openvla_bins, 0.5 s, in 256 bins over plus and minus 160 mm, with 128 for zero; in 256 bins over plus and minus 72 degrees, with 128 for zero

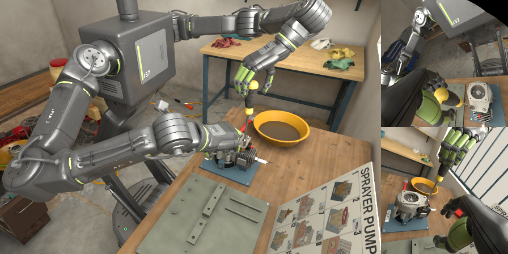R 80 60 641, 18 57 80, 84 -52 18, 46, tips 15 16 124, 24 78 125, 7 77 125, -10 41 66, -21 39 60. L 174 -105 680, 1 81 59, 100 -5 5, 47, tips 15 -16 124, 21 -78 125, 4 -78 125, -13 -78 122, -27 -80 109. Base. Camera 1476, -2 -80 -60

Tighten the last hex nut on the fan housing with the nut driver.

128 128 128 128 128 128 122 128 128 128 128 128 128 128 128 128 128 128 128 128 128 128 126 129 128 128 58 75 124 128 128 128 128 128 128 128 128 128 128 128 128 128 128 128 128 128 128
